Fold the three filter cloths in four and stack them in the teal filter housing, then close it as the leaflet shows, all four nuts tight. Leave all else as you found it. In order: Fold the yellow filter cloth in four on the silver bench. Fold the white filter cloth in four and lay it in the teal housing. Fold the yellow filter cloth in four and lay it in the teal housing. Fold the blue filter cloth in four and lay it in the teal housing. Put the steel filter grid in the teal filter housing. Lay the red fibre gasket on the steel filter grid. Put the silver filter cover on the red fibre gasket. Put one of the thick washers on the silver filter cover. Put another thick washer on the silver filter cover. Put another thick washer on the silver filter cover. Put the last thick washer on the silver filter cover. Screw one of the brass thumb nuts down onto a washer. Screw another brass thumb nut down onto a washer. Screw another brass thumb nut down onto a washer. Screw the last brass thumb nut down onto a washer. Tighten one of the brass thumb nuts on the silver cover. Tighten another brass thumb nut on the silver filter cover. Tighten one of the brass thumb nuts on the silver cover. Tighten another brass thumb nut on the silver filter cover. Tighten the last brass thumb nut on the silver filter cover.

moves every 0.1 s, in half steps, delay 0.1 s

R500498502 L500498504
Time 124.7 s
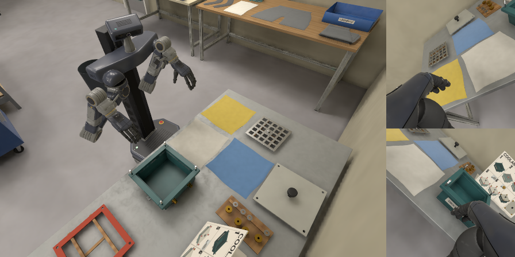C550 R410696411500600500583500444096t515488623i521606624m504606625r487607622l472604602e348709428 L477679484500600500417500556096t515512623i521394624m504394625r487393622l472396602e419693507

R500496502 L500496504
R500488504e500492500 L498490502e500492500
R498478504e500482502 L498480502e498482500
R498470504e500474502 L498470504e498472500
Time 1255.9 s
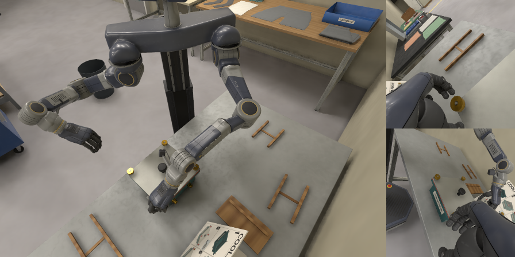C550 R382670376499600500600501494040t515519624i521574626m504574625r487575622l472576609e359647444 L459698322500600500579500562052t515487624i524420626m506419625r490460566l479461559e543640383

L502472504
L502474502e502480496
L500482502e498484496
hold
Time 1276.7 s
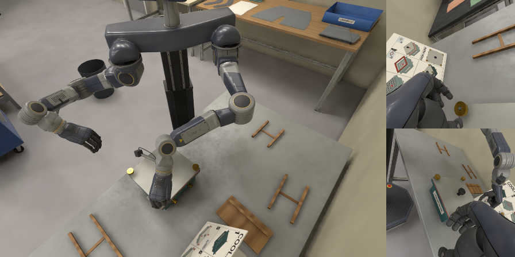C550 R382670376499600500600501494040t515519624i521574626m504574625r487575622l472576609e359647444 L457693324500600500526500597025t515480624i515426626m507456574r490459566l478461560e537630380

L502506502
L502512502
L502518504
L502520504
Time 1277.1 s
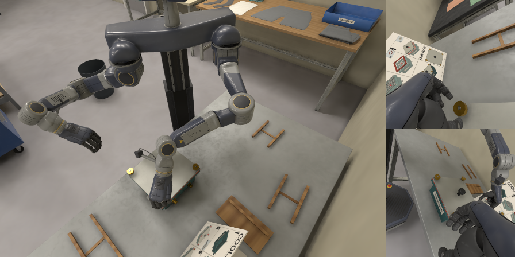C550 R382670376499600500600501494040t515519624i521574626m504574625r487575622l472576609e359647444 L457695324500600500526500597025t515480624i515426626m507456574r490459566l478461560e537631380

L502518502e494504500
L500514502
L500508502
hold
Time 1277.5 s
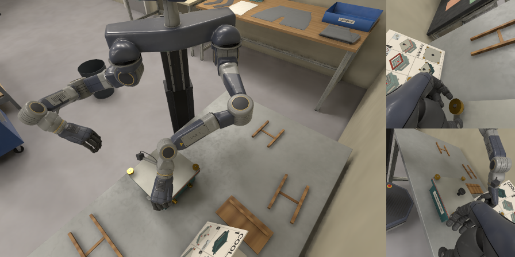C550 R382670376499600500600501494040t515519624i521574626m504574625r487575622l472576609e359647444 L457699324500600500526500597025t515480624i515426626m507456574r490459566l478461560e536632381

hold
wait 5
L502496504t500495500i500505500
hold
L502498502i500506500
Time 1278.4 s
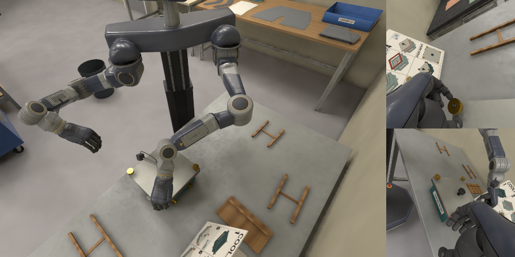C550 R382670376499600500600501494040t515519624i521574626m504574625r487575622l472576609e359647444 L457699324500600500526500597021t515478624i515428626m507456574r490459566l478461560e536633381

Lt500496500i500506500
Li500506500
Lt500497500i500501500
Lt500496500
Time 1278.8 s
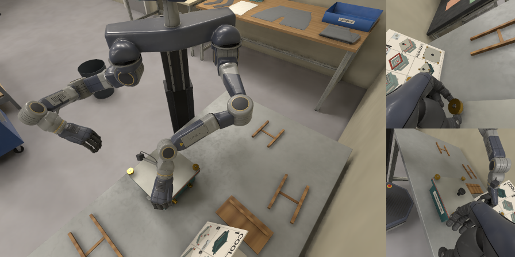C550 R382670376499600500600501494040t515519624i521574626m504574625r487575622l472576609e359647444 L457699324500600500526500597014t515474624i515433626m507456574r490459566l478461560e536633381

hold
Lt500501500i500503499
Lt501492498i502513497m500500499r500500499l501500499
Lt501486496i503519495m500500497r500500497l501500497
Lt501486496i502517495
Lt501483495i502519494m500500497r500500497l501500497
